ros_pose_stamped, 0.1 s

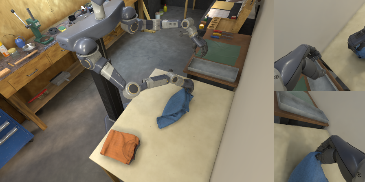R 576 166 888, 11 11 -99, 70 70 15, 0, tips 15 40 125, 22 54 126, 3 51 127, -12 47 121, -28 49 109. L 565 349 1084, 15 -7 -99, -92 36 -16, 42, tips 15 -18 124, 21 -75 125, 4 -76 125, -13 -76 122, -27 -78 109. Base. Camera 759 -703 1859, -40 53 -75, 85 51 -10
right_pose: {position: {x: 0.5762, y: 0.1655, z: 0.8879}, orientation: {x: 0.382, y: 0.921, z: 0.071, w: 0.031}}
right_gripper: {position: 0.0000}
right_thumb: {thumb_x: 0.0145, thumb_y: 0.0403, thumb_z: 0.1245}
right_index: {index_x: 0.0216, index_y: 0.0537, index_z: 0.1265}
right_middle: {middle_x: 0.0029, middle_y: 0.0515, middle_z: 0.1267}
right_ring: {ring_x: -0.0122, ring_y: 0.0470, ring_z: 0.1214}
right_little: {little_x: -0.0277, little_y: 0.0486, little_z: 0.1094}
left_pose: {position: {x: 0.5650, y: 0.3489, z: 1.0842}, orientation: {x: -0.562, y: 0.823, z: -0.070, w: 0.042}}
left_gripper: {position: 0.0422}
left_thumb: {thumb_x: 0.0150, thumb_y: -0.0181, thumb_z: 0.1243}
left_index: {index_x: 0.0210, index_y: -0.0749, index_z: 0.1252}
left_middle: {middle_x: 0.0037, middle_y: -0.0757, middle_z: 0.1248}
left_ring: {ring_x: -0.0125, ring_y: -0.0759, ring_z: 0.1218}
left_little: {little_x: -0.0274, little_y: -0.0777, little_z: 0.1094}
base: {forward: 0.0000, left: 0.0000, turn_left: 0.000}

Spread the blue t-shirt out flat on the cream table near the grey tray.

right_pose: {position: {x: 0.5764, y: 0.1761, z: 0.8799}, orientation: {x: 0.382, y: 0.921, z: 0.067, w: 0.027}}
right_thumb: {thumb_x: 0.0206, thumb_y: 0.0808, thumb_z: 0.1007}
right_index: {index_x: 0.0187, index_y: 0.0283, index_z: 0.1138}
right_middle: {middle_x: 0.0051, middle_y: 0.0371, middle_z: 0.1186}
right_ring: {ring_x: -0.0122, ring_y: 0.0469, ring_z: 0.1214}
left_pose: {position: {x: 0.5665, y: 0.3501, z: 1.0820}, orientation: {x: -0.569, y: 0.819, z: -0.060, w: 0.040}}
left_thumb: {thumb_x: 0.0150, thumb_y: -0.0176, thumb_z: 0.1242}
left_index: {index_x: 0.0210, index_y: -0.0750, index_z: 0.1252}
left_middle: {middle_x: 0.0043, middle_y: -0.0758, middle_z: 0.1250}
left_ring: {ring_x: -0.0126, ring_y: -0.0756, ring_z: 0.1219}
left_little: {little_x: -0.0274, little_y: -0.0778, little_z: 0.1094}
